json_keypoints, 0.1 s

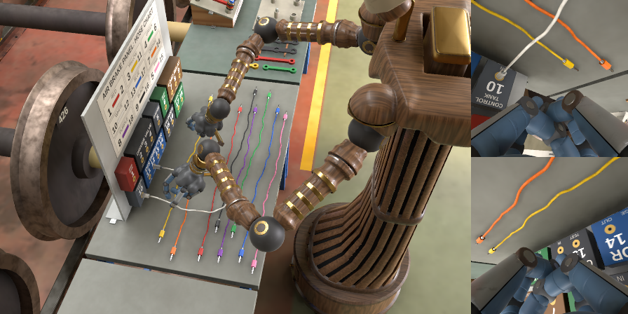R 758 -43 138, 46 -30 -84, 89 8 45, 0, tips 0 28 134, -29 2 101, 0 28 179, -27 0 179. L 753 331 140, 48 27 -83, -88 13 -46, 0, tips 0 -28 135, -29 -2 101, 0 -27 179, -27 0 179. Base. Camera 221 1337 1705, 17 -62 -77, -98 -22 -4
{"right": {"points": [703.2, -6.6, 238.9, 749.0, -43.4, 133.8, 766.8, -41.9, 142.9], "thumb": [0.0, 27.6, 134.3], "index": [-29.0, 2.1, 101.1], "middle": [0.1, 27.5, 179.1], "ring": [-27.0, -0.2, 178.9]}, "left": {"points": [695.4, 298.5, 240.3, 744.1, 332.6, 135.5, 761.6, 330.0, 144.8], "thumb": [0.0, -27.8, 135.4], "index": [-29.2, -2.1, 101.1], "middle": [0.4, -27.2, 178.5], "ring": [-27.3, -0.3, 179.2]}, "base": [0.0, 0.0, 0.000]}

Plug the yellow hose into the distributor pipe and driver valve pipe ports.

{"right": {"points": [718.1, -49.4, 234.7, 756.2, -94.9, 129.9, 774.1, -95.5, 138.6], "thumb": [0.0, 34.4, 121.9], "index": [-25.4, 0.0, 113.9], "middle": [0.0, 27.2, 178.7], "ring": [-27.3, 0.0, 179.5]}, "left": {"points": [706.7, 297.3, 236.6, 747.6, 339.7, 131.6, 765.6, 339.7, 140.5], "thumb": [0.0, -34.2, 121.9], "index": [-25.5, 0.0, 113.0], "middle": [0.8, -27.7, 178.0], "ring": [-27.4, -0.3, 179.2]}}
